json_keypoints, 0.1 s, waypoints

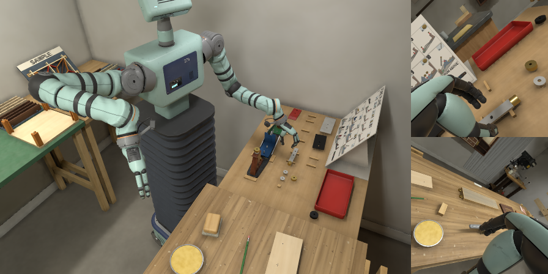R 397 -468 419, 0 1 -100, 87 -50 0, 81, tips 13 -10 103, 18 89 104, 3 90 105. L 446 300 87, 6 -10 -99, -95 -31 -3, 34, tips 13 -16 104, 20 -62 105, 6 -63 105. Base. Camera 972 -768 1081, -55 54 -63, 72 69 -5
{"right": {"points": [396.8, -468.5, 539.1, 353.5, -442.8, 419.1, 440.8, -492.8, 419.1], "thumb": [12.6, -10.4, 103.3], "index": [17.8, 89.0, 104.3], "middle": [3.4, 89.6, 105.3]}, "left": {"points": [438.4, 312.2, 206.5, 420.0, 291.6, 86.6, 471.2, 308.4, 88.0], "thumb": [12.6, -16.0, 104.3], "index": [19.9, -62.3, 105.2], "middle": [5.7, -62.8, 104.9]}, "base": [0.0, 0.0, 0.000]}

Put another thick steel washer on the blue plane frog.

{"right": {"points": [396.8, -467.1, 539.6, 353.5, -441.6, 419.6, 440.8, -491.6, 419.6]}, "left": {"points": [469.6, 255.9, 192.9, 449.1, 239.3, 72.7, 498.8, 261.0, 73.5], "thumb": [12.2, -15.7, 104.4], "index": [19.9, -62.5, 105.2], "middle": [5.7, -63.0, 105.0]}, "base": [0.1, -0.3, 0.000]}
